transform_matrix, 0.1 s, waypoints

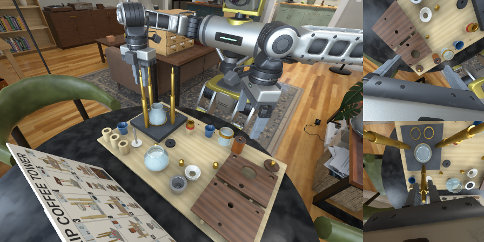R 442 -154 1009, 0 0 -100, -20 98 0, 23. L 385 231 1005, 0 0 -100, -76 -65 0, 110. Base. Camera 792 312 1296, -61 -47 -64, -64 77 4
right matrix: -0.979 -0.203 0.002 0.442 -0.203 0.979 0.000 -0.154 -0.002 0.000 -1.000 1.009; gripper: 0.023
left matrix: 0.655 -0.756 0.000 0.385 -0.756 -0.655 0.000 0.231 0.000 0.000 -1.000 1.005; gripper: 0.110
base: 0.000 0.000 0.000

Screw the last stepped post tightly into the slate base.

right matrix: -0.749 -0.663 0.001 0.442 -0.663 0.749 0.002 -0.154 -0.002 0.001 -1.000 1.009
left matrix: 0.651 -0.759 0.001 0.385 -0.759 -0.651 0.002 0.230 -0.001 -0.002 -1.000 1.005
